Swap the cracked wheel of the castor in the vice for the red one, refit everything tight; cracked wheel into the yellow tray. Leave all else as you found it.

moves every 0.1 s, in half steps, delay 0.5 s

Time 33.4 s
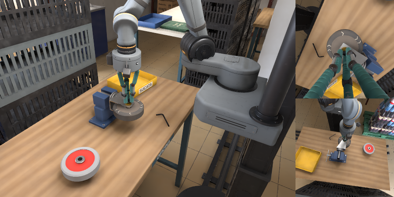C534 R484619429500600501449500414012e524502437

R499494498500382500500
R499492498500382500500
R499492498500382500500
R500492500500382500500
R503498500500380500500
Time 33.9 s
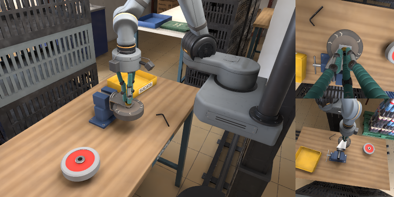C534 R484619429500600500554500416012e524503440

R501502502500380500500
R501500502500382500500
R500498500500382500500
R500498500500390500500
R500500500500432500500
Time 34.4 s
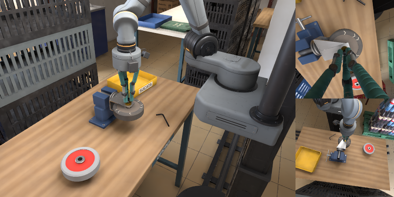C534 R484618429500600500599500512012e525503441

R500500500500476500500
hold
hold
R500504500
R501508502500500500524
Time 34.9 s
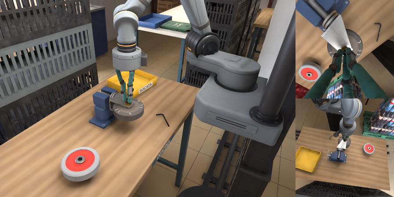C534 R484618429500600500540500592012e526504442

hold
R500502500
hold
hold
hold
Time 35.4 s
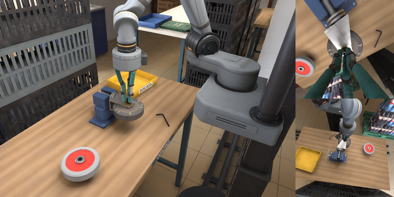C534 R484619429500600500536500593013e525504442

R500502500
R500508500
R502516499
R502516499
R500510500
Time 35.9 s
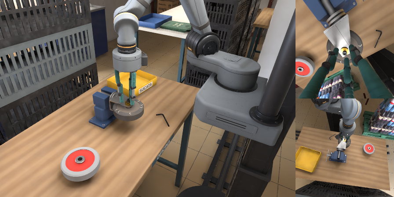C534 R484619429500600500536500593036e525504442

hold
hold
R500502500500500500478
hold
R500502500
